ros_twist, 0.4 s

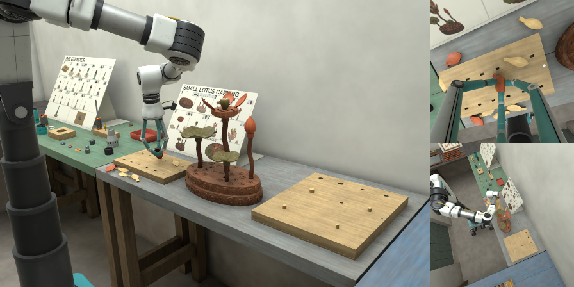R 455 -34 66, 7 7 -100, -72 -69 -10, 5, tips 0 -19 197, 4 -1 199, -3 -1 198. Base. Camera -303 -1208 543, 63 71 -31, 74 -68 -4

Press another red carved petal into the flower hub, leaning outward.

twist: {linear: {x: 0.000, y: 0.000, z: 0.025}, angular: {x: 0.00, y: 0.00, z: 0.00}}
gripper: {position: 0.016}
thumb: {thumb_x: 0.000, thumb_y: 0.004, thumb_z: -0.001}
index: {index_x: 0.000, index_y: 0.000, index_z: 0.000}
middle: {middle_x: 0.000, middle_y: 0.000, middle_z: 0.000}
cmd_vel: {linear: {x: 0.000, y: 0.000}, angular: {z: 0.000}}
